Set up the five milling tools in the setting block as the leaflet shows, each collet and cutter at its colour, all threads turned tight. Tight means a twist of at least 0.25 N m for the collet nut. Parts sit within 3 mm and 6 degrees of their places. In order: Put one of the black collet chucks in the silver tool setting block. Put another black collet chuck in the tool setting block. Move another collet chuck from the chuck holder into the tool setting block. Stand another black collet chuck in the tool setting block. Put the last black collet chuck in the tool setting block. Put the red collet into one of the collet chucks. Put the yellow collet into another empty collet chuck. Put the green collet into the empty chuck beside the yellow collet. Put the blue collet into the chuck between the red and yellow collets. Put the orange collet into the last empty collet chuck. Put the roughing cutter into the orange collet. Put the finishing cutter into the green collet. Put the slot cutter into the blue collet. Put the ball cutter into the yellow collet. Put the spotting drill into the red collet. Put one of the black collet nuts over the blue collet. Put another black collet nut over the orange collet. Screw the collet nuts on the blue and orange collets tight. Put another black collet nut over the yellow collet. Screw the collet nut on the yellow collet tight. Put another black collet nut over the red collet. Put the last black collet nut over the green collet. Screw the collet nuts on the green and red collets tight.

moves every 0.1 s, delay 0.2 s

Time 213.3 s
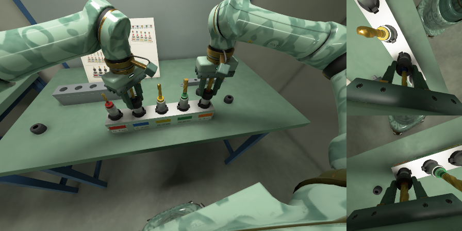C551 R533572333500600501401499512040e601529310 L468573321500600500430500429040e411526277

R500499499500557500500 L500499499501557500500
R500500499500556500500 L500499499501557500500
R500499499500556500500 L500499499500556500500
R500499499500556500500 L500499499500556500500
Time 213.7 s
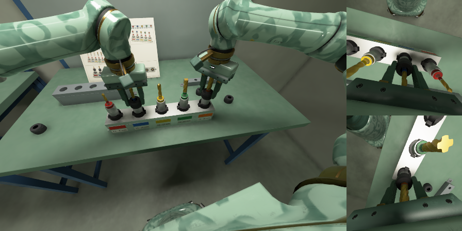C551 R533572333500600501442499582040e601524309 L468573321500600500400500505040e411521276

R500499499500557500500 L500499499500557500500
R500499499500557500500 L500499499500557499500
R500499499500557500500 L500499499500557499500
R500499499500556500500e497483496 L500499499500556499500
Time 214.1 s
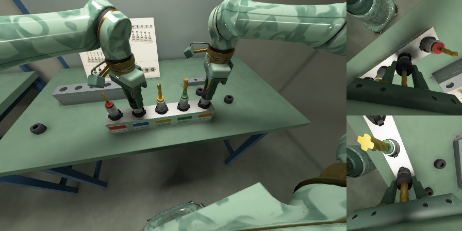C551 R533572333500600501522499598040e601518308 L468573321500600500436500577040e412518275

R500499499500556500500 L500499499500556500500
R500499499500557500500 L500499499500557500500
R500499499500557500500 L500499499500557500500e501498500
R500499499500556500500 L500499499500557500500
